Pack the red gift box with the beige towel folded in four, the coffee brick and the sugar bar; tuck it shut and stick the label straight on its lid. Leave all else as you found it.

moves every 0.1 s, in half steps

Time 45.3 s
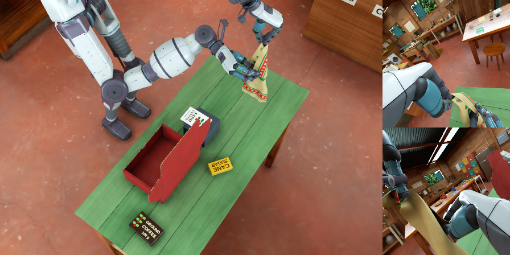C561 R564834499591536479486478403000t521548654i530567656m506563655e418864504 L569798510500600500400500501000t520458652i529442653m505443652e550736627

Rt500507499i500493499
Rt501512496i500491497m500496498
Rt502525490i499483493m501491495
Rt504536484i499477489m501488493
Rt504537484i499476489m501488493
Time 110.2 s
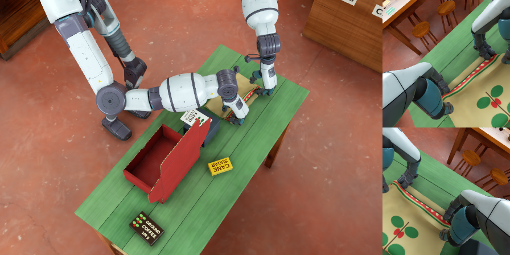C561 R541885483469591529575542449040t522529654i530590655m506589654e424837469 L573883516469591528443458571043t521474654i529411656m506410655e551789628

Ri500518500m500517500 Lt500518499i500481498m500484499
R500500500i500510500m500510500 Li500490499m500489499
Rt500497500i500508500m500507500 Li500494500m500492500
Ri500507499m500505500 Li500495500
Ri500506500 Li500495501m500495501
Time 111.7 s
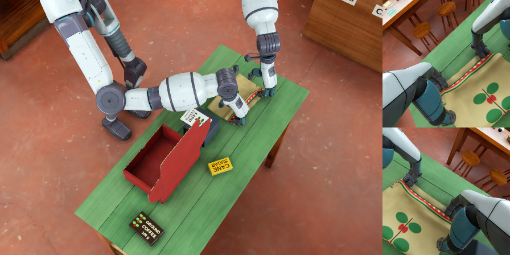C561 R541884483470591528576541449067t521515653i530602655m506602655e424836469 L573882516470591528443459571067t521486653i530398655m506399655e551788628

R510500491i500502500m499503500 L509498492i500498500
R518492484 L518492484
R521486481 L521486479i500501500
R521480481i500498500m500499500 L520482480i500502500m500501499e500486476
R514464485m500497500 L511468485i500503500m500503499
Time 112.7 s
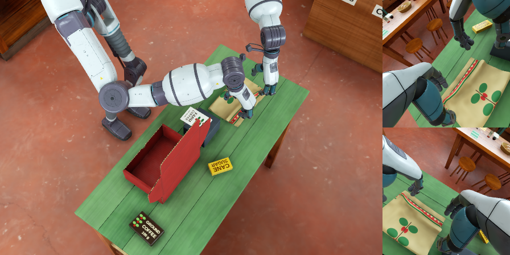C561 R545858477470591527577540451066t521515653i530601655m506602655e430826464 L572868511477594527464466587067t521486653i530399655m506398655e551784628

R447444488498484491500 L459500496482552497500e498512528
R424458484496478490500 L455500497482552500500e497518527
R412466482495474488500 L455502500482552500500e496522522
R408470483497474487500 L457502500482552500500
R409470482497474487500 L459502499482552500500
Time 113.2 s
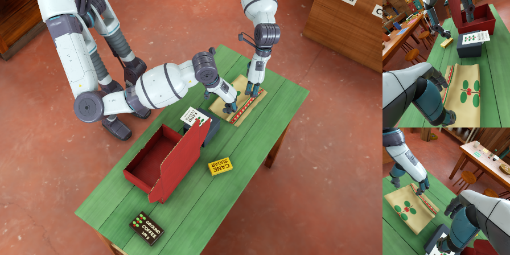C561 R524847473477596517590528467066t521515653i530601655m506602655e409826453 L561868510491598518510483598067t521486653i530399655m506398655e551788634

R409474482497474487500 L459504499482552500500
R408472480497472487500 L457504500483552502500
R408472480495472488500 L459502502484552500500e494522502
R408472480495474488500 L459502499483552499500e496520498
R408472480498474489500 L459502499482552500500e493524495
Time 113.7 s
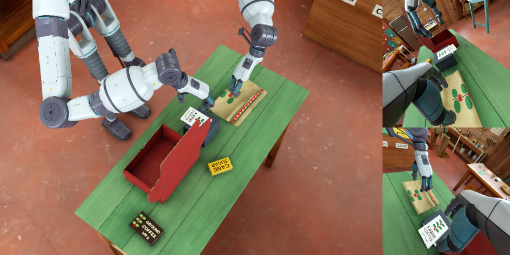C561 R499839467487599506598514490066t521515653i530601655m506602655e380823445 L550869509499600503556498583067t521486653i530399655m506398655e549795637

R408472480498474489500 L466504501487542501500
R408470480497474487500 L483500499493522501500
R406472481497474487500 L494502500499508501500
R408472480497474487500 L499502501
R426476483498478489500
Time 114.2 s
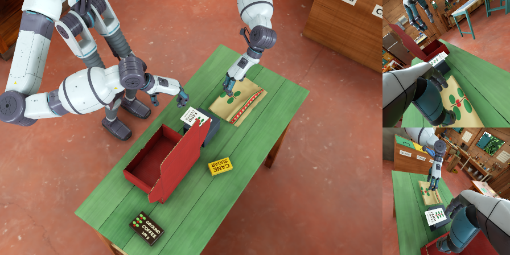C561 R475831462499600500599501513066t521515653i530601655m506601655e347812442 L547869509499600498568502573067t521486653i530399655m506398655e548798636

R462490491
R492500497
hold
hold
hold
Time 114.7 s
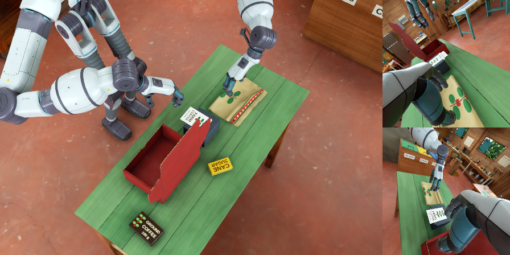C561 R473830461500600500599500516066t521515653i530601655m506601655e340808442 L547869509498600498568502573067t521486653i530399655m506398655e548798636

hold
R494498500 L497496500
hold
hold
L499500501
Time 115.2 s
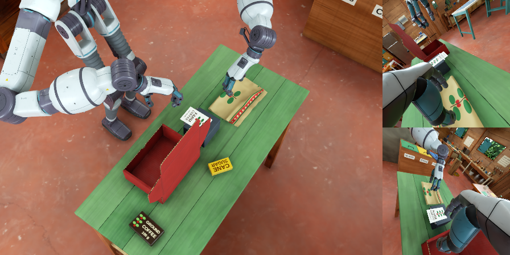C561 R472830461500600500599500516066t521515653i530601655m506601655e339807442 L547868509498600498568502573067t521486653i530399655m506398655e548798636

L499500501
R499500501
L507512493500498500500
L517532480500496500500
L522548473500496500500
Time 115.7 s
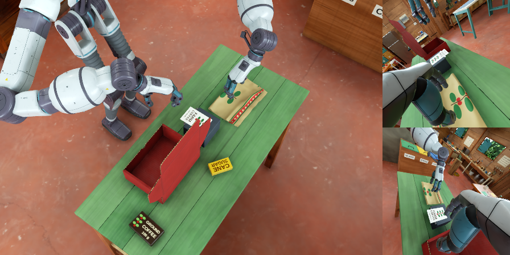C561 R472830461500600500599500516066t521515653i530601655m506601655e339807442 L549873506498600498567503575067t521486653i530399655m506398655e548800634

L523552472500496500500
L518546478
L511536488e497510481
L504530496500498497500
L500530500
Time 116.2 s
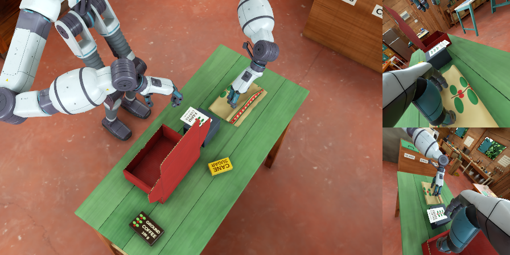C561 R472830461500600500599500516066t521515653i530601655m506601655e339808442 L552884502498600499565502576067t521486653i530399655m506398655e546805627

L500522500
L500512500
Lt500499500
hold
Lm500501500
R501500499 Lt500496500i500504500m500504500
Lt500495500i500505500m500505500
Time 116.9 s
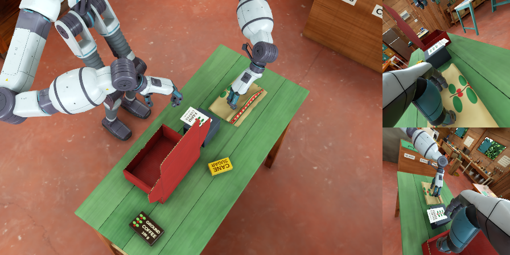C561 R472830461500600500599500516066t521515653i530601655m506601655e339808442 L552885502499600498565502576066t521486653i530400655m506399654e545806626

Li500505500m500505500
Lt500495500i500505500m500505500
Li500505500m500505500
Lt500496500i500505500m500505500
Lt500495500i500505500m500505500
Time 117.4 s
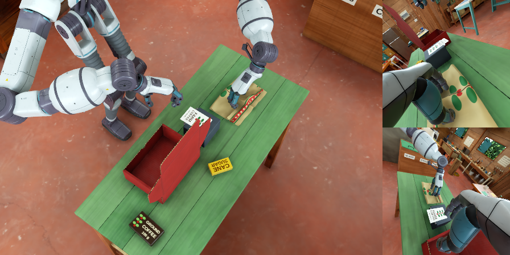C561 R472830461500600500599500516066t521515653i530601655m506601655e339808442 L552885502499600498565502576054t521482653i530408655m506406654e545806626

Li500506500m500505500
Lt500495500i500506500m500505500
Lt500495500i500506500m500505500
Lt500495500i500506500m500504500
Lt500495500i500506500m500504500
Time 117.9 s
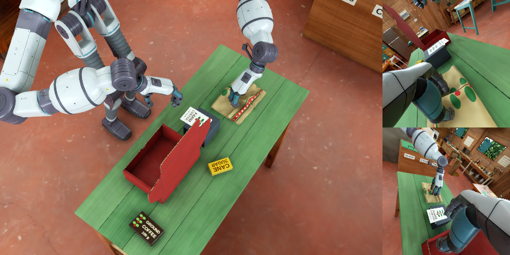C561 R472830461500600500599500516066t521515653i530601655m506601655e339808442 L552885502499600499565502576042t521477653i530416655m506414654e545806626

Lt500494500i500506500m500504500
Lt501494500i500506500m500504500
Lt501494500i500506500m500504501
Lt501494500i500507500m500504501
Lt500493500i500507500m500505500
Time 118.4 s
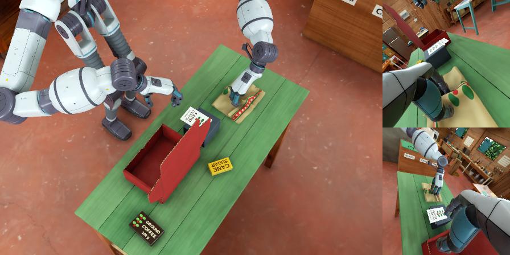C561 R472830461500600500599500516066t521515653i530601655m506601655e339808442 L552885502499600499565501576029t521472654i530425655m506420655e545806626

Lt500493500i500507500m500506500
Lt500493500i500507500m500506500
Lt500493500i500508500m500505500
Lt500493500i500508499m500506500
Lt501492500m500505500
